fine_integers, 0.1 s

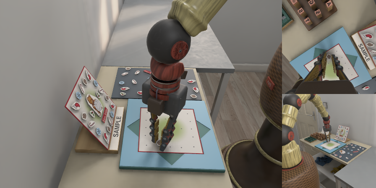R 631 339 48, -1 1 -100, 88 -47 -1, 19. Camera 655 709 495, 6 -78 -63, -100 -8 0
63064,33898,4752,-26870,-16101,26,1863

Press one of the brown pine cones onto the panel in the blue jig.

63135,33873,3943,-26600,-16548,51,1282
